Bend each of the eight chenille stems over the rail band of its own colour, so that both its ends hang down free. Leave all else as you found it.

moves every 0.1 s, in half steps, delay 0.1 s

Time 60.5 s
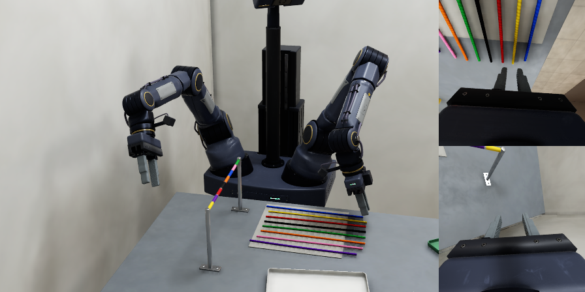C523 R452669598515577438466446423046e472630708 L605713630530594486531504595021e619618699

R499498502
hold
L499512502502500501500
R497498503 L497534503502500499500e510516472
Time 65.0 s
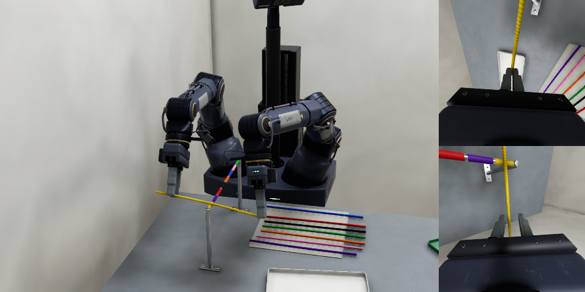C523 R467675591488583445485444419021e490634699 L524684575504589455517544588003e571643661

hold
R499498504500500500500
hold
hold
hold
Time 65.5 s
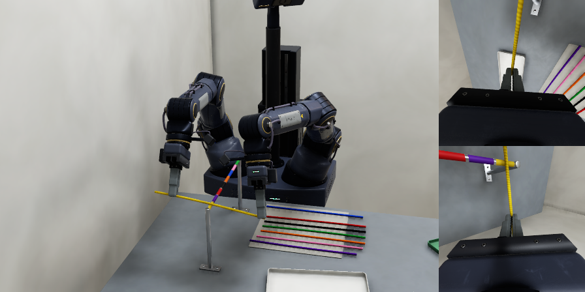C523 R467675591488583445485444418003e490634699 L524684575504589455517544588003e572643661

hold
hold
hold
L503498503
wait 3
R499516502496502484500 L497518503505500514500
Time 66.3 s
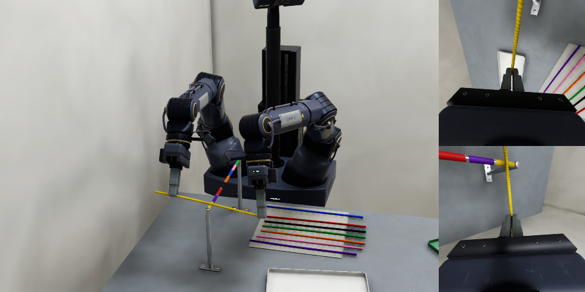C523 R467675591489583445485444418003e490634699 L524684575503589455517544588003e572643661

R499532502491502471500 L491538504507500527500e544510483
R501540502489500462500 L486546507510500534500
R506538502489498462500 L483542508510500534500
R508540500487500461500 L479540509509500536500
